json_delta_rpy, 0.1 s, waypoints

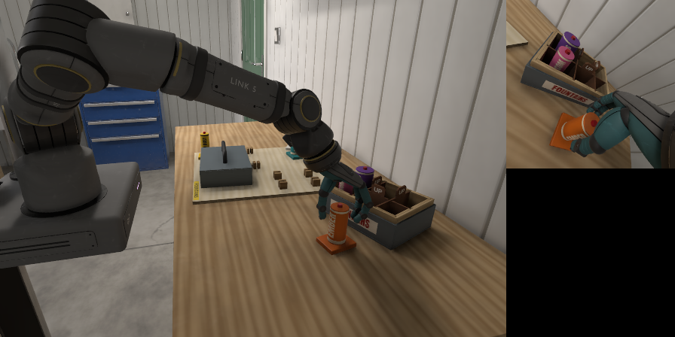R 571 -161 68, -8 -2 -100, 98 -16 -7, 49, tips 13 8 105, 18 70 105, 3 70 106. Base. Camera 309 -610 370, 20 90 -39, 98 -22 -1

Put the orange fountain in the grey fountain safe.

{"arm": {"position": {"x": 0.7, "y": 4.5, "z": 5.6}, "rotation": {"roll": -19.1, "pitch": -0.3, "yaw": 0.7}, "grip": 0.62, "thumb": {"thumb_x": 0.0, "thumb_y": 0.1, "thumb_z": 0.0}, "index": {"index_x": 0.0, "index_y": 0.7, "index_z": 0.0}, "middle": {"middle_x": 0.0, "middle_y": -0.2, "middle_z": 0.0}}, "base": {"forward": 0.4, "left": -0.8, "turn_left": 0.0}}
